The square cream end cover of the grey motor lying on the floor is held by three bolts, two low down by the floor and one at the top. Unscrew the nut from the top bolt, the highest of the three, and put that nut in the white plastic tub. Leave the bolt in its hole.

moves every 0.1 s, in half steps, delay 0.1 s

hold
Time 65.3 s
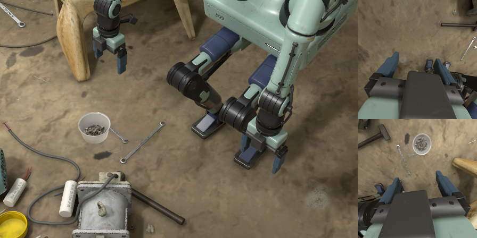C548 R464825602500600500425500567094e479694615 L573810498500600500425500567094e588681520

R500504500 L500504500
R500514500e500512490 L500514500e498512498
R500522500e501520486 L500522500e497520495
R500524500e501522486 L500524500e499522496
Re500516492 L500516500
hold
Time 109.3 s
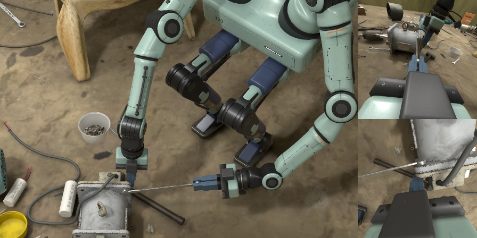C548 R485877523497599484400496498000e505765582 L532864514402519497497499600007e632796539

R506448501
R503466503
hold
hold
hold
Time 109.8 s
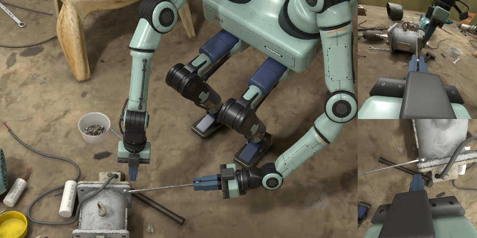C548 R486870523496599484400496498000e500755580 L532864514402519497497499600007e632796539

hold
R500506500
R500514500
R492524500
R482532498
R482540500
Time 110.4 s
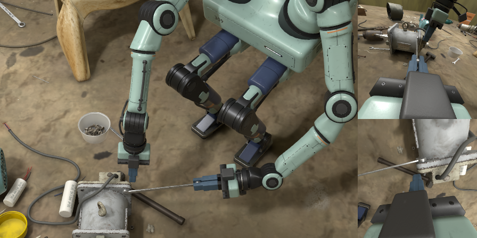C548 R485873523496599484400496498000e502760581 L532864514402519497497499600007e632796539

R487544503
R501534504502500500500
R516518503
R516482501
R511454496
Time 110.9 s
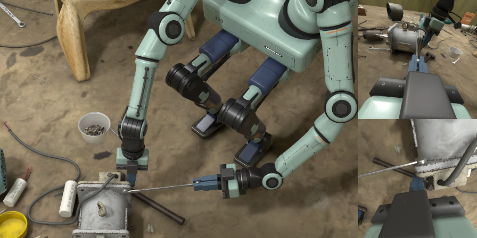C548 R486878523497599485400497498000e506767582 L532864514402519497497499600007e632796539

R491462496
R480492500
R481524504
R489540504
R503534505
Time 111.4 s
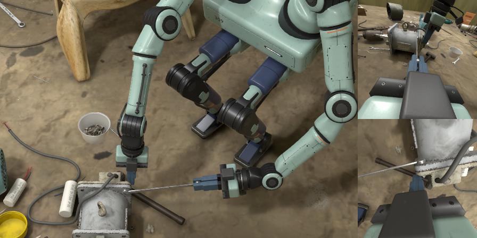C548 R484877523497599485400497498000e505766582 L532864514402519497497499600007e632796539

R515518505
R518482502
R509454496
R491462496
R480492500500500500500
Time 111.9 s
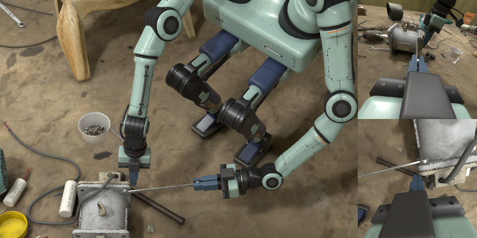C548 R486874523496599485400496498000e503761580 L532864514402519497497499600007e632796539

R481524504
R489538504
R503534505
R516518503
R516482501
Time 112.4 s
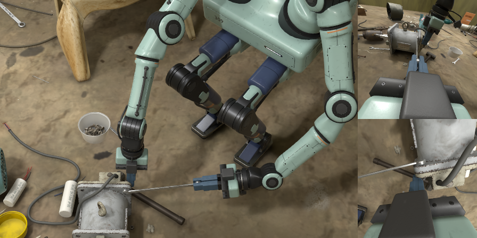C548 R485879523497599485400496498000e507769582 L532864514402519497497499600007e632796539

R511454498
R491462496
R480492500
R481526504
R489540506
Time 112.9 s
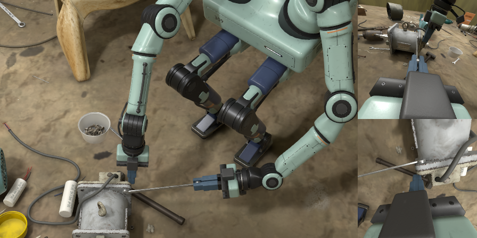C548 R484875523497599485400497498000e504763581 L532864514402519497497499600007e632796539

R503534505
R517516506
R518478502
R515444497e454416486
R503444497e459426489
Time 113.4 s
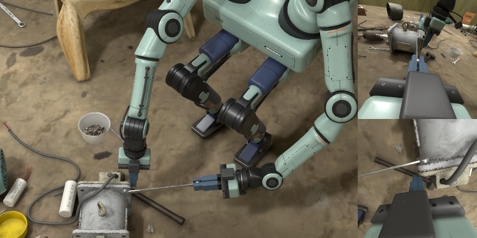C548 R486875523496599485400496498000e504762581 L532864514402519497497499600007e632796539

R502464500
hold
hold
hold
hold
R486512499
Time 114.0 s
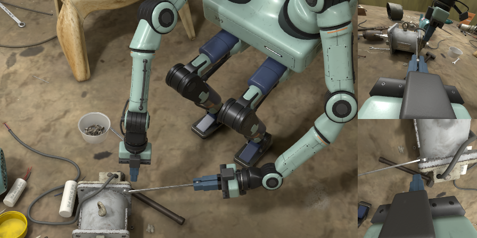C548 R487871523497599485400496498000e500757580 L532864514402519497497499600007e632796539

R476528499
R475546501
R487554503
R503544505
R515522505
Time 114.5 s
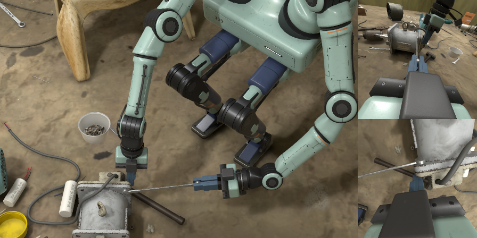C548 R484879523497599485400497498000e507769583 L532864514402519497497499600007e632796539

R516480501
R509446496
R490454498
R482488500
R483528502
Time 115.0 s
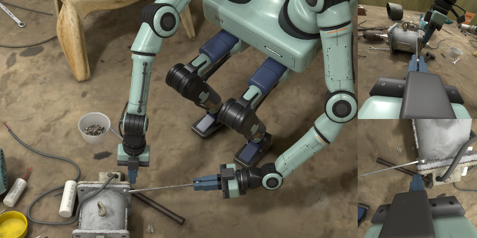C548 R484873523496599485400496498000e502761581 L532864514402519497497499600007e632796539

R491548504
R503542505
R516520503
R516480501
R509448496
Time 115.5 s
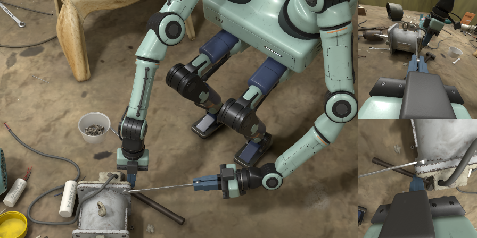C548 R486877523497599485400496498000e506768582 L532864514402519497497499600007e632796539

R490456498
R482488500
R481526502
R489546504
R503542507
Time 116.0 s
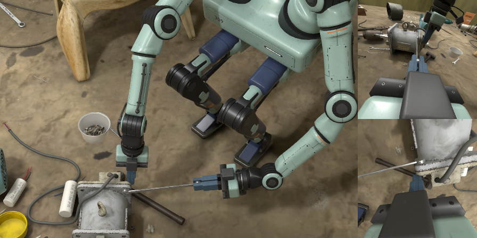C548 R484877523497599485400497498000e505766582 L532864514402519497497499600007e632796539

R515522505
R516480503
R509446496
R491454496
R482488500
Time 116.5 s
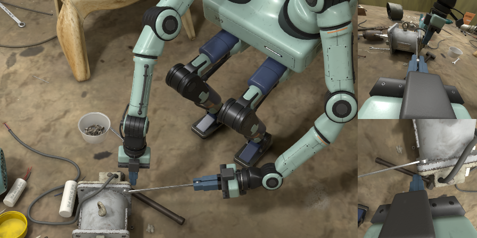C548 R485874523496599485400496498000e502761581 L532864514402519497497499600007e632796539

R481528502
R489548506
R503542507
R515522505
R516480503
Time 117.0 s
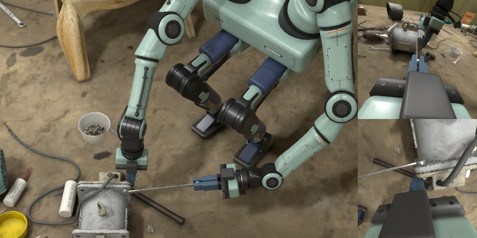C548 R485879523497599485400496498000e507769582 L532864514402519497497499600007e632796539

R509448496
R491454496
R482488500
R481526502
R489546506
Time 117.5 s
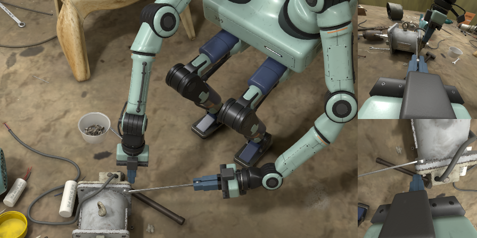C548 R484875523497599485400497498000e503763581 L532864514402519497497499600007e632796539

R503542507
R515522505
R516480501
R509448496
R489454495
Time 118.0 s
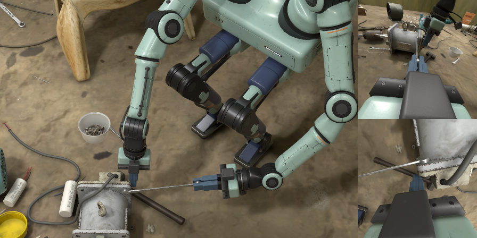C548 R486876523496599485400496498000e504763581 L532864514402519497497499600007e632796539

R480488500
R481526502
R490548506
R503542507
R515522505
